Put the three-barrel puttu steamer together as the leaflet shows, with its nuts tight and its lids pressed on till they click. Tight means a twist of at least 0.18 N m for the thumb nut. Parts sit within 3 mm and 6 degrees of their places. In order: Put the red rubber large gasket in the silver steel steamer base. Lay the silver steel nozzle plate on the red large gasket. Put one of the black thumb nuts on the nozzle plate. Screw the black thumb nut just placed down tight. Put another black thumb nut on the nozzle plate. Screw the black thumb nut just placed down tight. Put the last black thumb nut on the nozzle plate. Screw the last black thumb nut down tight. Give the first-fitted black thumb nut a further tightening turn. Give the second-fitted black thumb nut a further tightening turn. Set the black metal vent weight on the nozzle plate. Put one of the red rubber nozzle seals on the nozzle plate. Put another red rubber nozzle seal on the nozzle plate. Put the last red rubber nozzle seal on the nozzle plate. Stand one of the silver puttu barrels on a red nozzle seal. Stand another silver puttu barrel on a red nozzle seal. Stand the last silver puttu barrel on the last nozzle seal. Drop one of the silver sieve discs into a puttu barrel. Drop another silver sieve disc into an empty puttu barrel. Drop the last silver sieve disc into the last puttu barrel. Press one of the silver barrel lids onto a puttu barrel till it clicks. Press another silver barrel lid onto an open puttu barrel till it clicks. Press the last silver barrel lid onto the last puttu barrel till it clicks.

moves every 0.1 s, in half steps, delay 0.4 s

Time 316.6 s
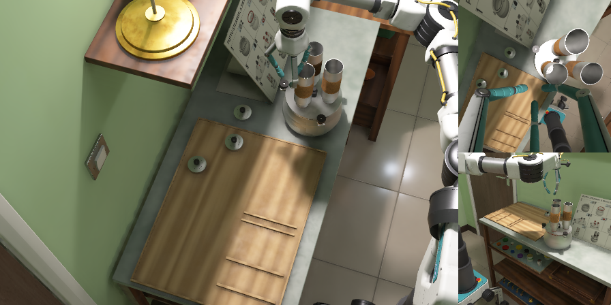C562 R524859493502600501595499469032t500477700i519511700m481511700e612803491

R444630572500410503500
R455632583500410503500
R461634586500410503500
R466634585500410503500
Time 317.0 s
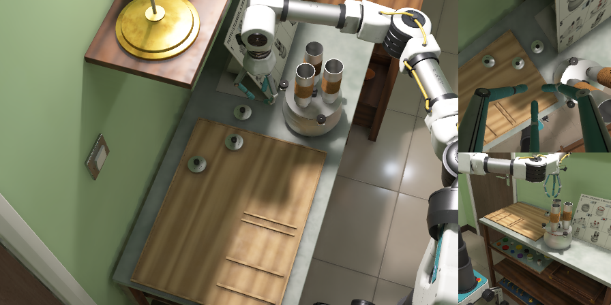C562 R505874490502600500598498520032t500477700i519511700m481511700e594809489

R472632573501416504500
R480624560501424504500
R488600541502440503500
R493574525502456503500
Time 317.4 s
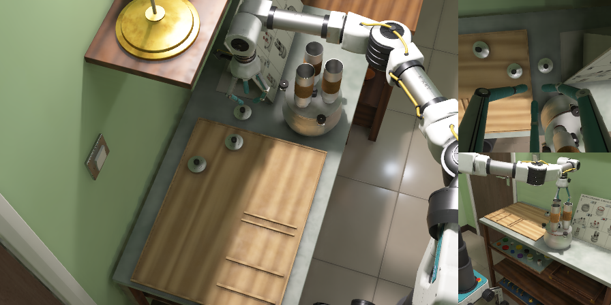C562 R496896504502600499575499566032t500477700i519511700m481511700e584816486

R498546511502472503500
R501524502501484502500
R503510498501492502500
hold
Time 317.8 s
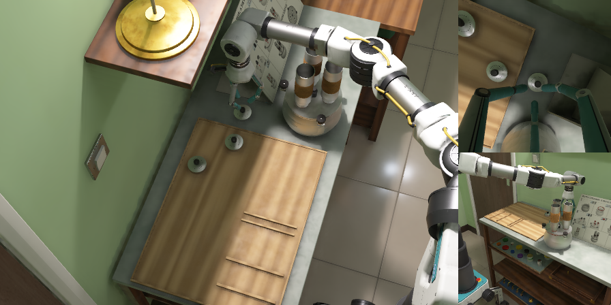C562 R492916513501600499542501591032t500477700i519511700m481511700e574824480

hold
hold
hold
hold
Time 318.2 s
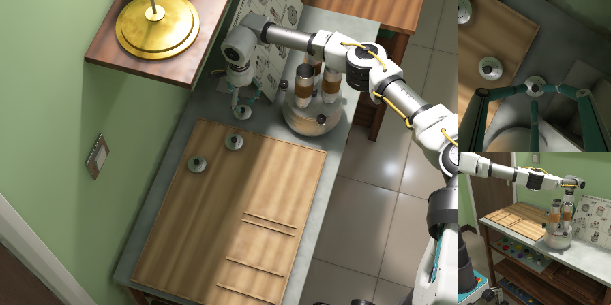C562 R492921514500600499532501595032t500477700i519511700m481511700e572827478

R503510498
R503524498502500499500
R503536498
R503536498
R503528498
R505518496t500504500i497498500m503498500
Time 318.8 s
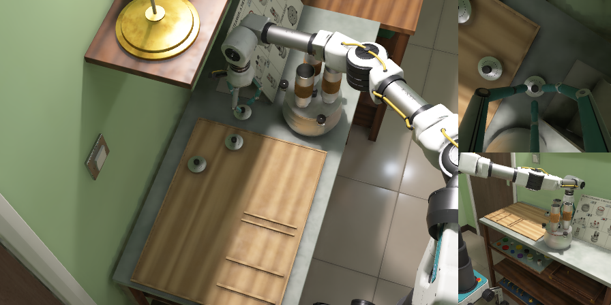C562 R492922515500600500532500595032t500477700i519511700m481511700e572827478

Rt500506500i496497500m505497500
R502502496t500506500i496497500m505497500
R502500496t500506500i495498500m505497500
Rt500506500i495498500m505497500
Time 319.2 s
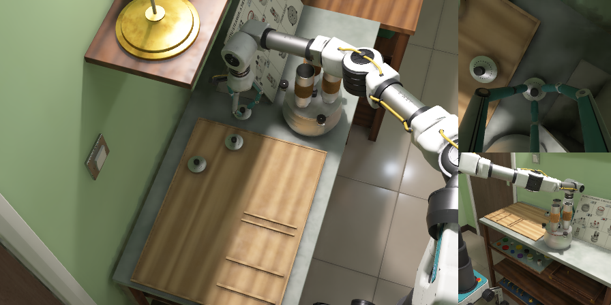C562 R492928515501600500532500595032t500477700i519511700m481511700e570830476

Rt500506500i495498500m505497500
Rt500501499i496497500m501499499
Rt500506498i495496498m507496497
Rt500513495i486491494m516490493
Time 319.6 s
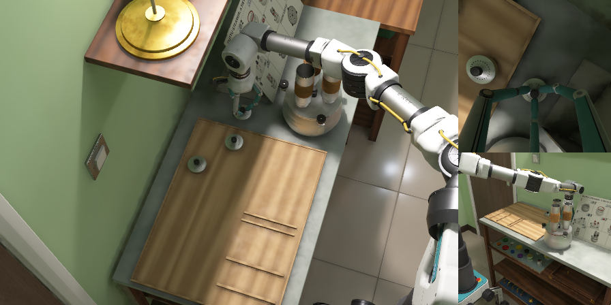C562 R492930515501600500532500595019t500484700i515508700m487508700e569831476

Rt500516494i483490492m519489492
hold
R502488496t500514495
R502476496
R507448492m518488492
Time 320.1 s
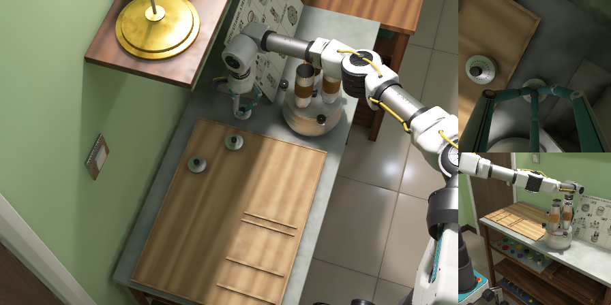C562 R492930515500600500532500595012t500488699i511506700m489507700e570831476

R515418486
R528388474500502500500
R543368461
R555356447i482490492m520488491
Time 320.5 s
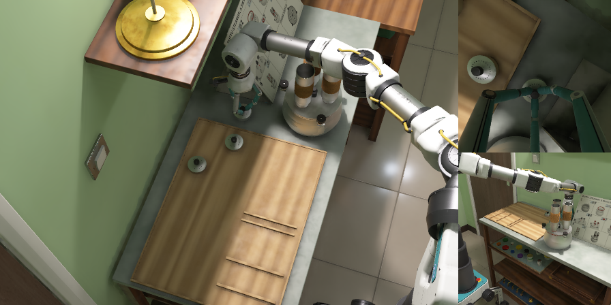C562 R492928515500600500532500595012t500489699i511506699m489507700e570830476

R566354438500502500500t500516494i479489491m522486490
R570356433t500518493i477488489m524485488
R573358431497504500500t500519493i476487489m525484488
R573360431e574448520
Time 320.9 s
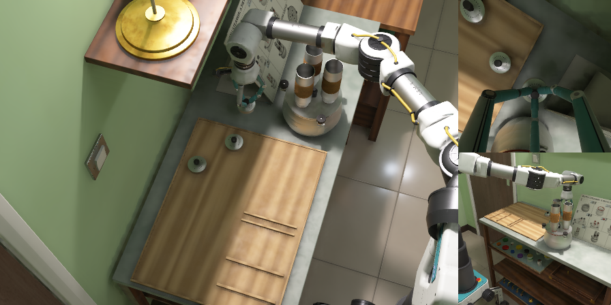C562 R497911511500600501533499594012t500489699i511506699m489507700e579823483

R575360430
R578360434498502497500
R585362440
R596368459498504497500
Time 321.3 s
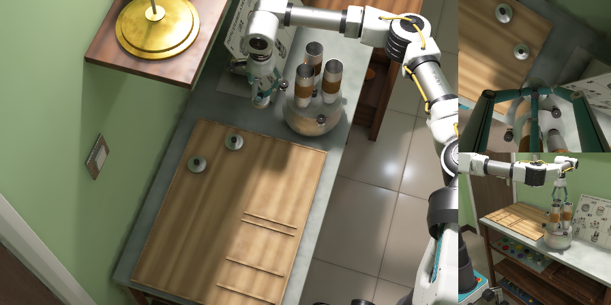C562 R508887500499600501534499594011t500489699i510507699m489506700e596814489

R609378482499504498500
R621400515
R626430553499502498500
R624464580499502498500
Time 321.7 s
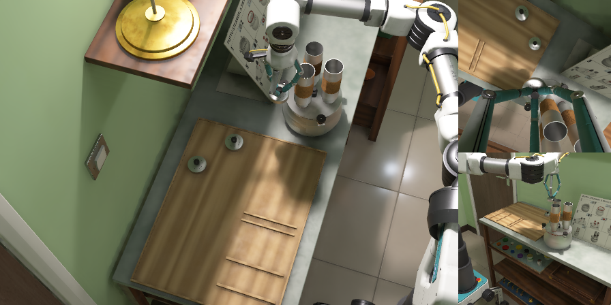C562 R521865490499600501535499594011t500489699i510507699m489506700e608806491

R613490593t500512496i484490492m519489492
R595508584499502498500
R568516562
R543520538500502497500i483490493
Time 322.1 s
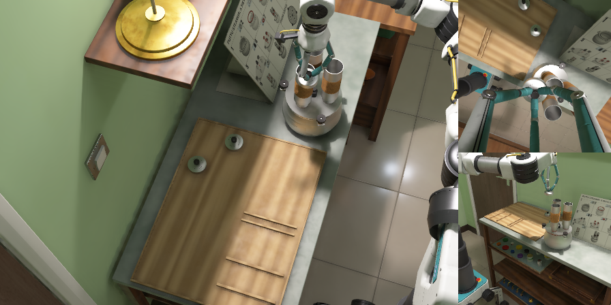C562 R540849494499600501537499593011t500489699i510507699m489506700e624801491

R522518516
R509512506
hold
hold
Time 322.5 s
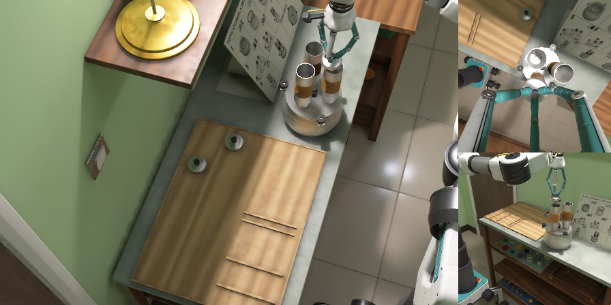C562 R555851507500600500538500593012t500489699i511507699m489507700e639798488

hold
R501502492506500501500
R503508488510500500500
R505516486514500502500
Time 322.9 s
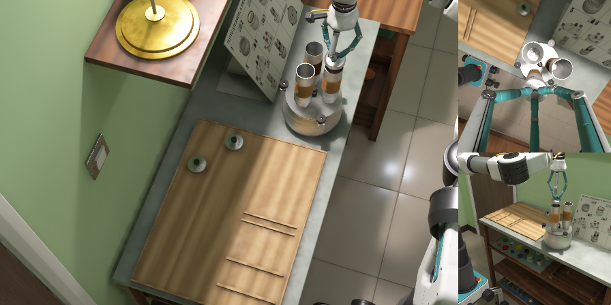C562 R557853509501600500538500592012t500489699i511507699m489507700e641798487

R506518485515500504500e525504494
R505518486515500506500e530504490
R504514489512500506500e526502491
R504510492508500504500
R504508495
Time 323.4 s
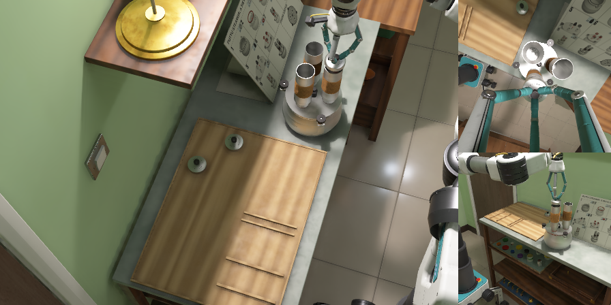C562 R557855508501600505538496592012t500489699i511507699m489507700e643798487

R500504500
R497502502
R495502506493500498500
R495502506488500494500
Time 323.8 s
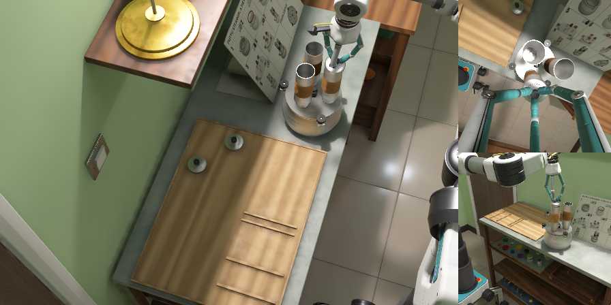C562 R558858507498599512539490592012t500489699i511507699m489507700e647798485

R498504507483500490500
R499506506483500490500
R500508500487500492500
R500510497
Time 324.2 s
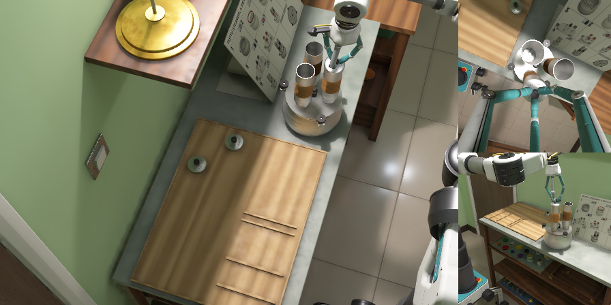C562 R557859508498599511538491592012t500489699i511507699m489507700e645798486

R501510494
R501508494
R502504496
Rt500513496i480489491m522488490
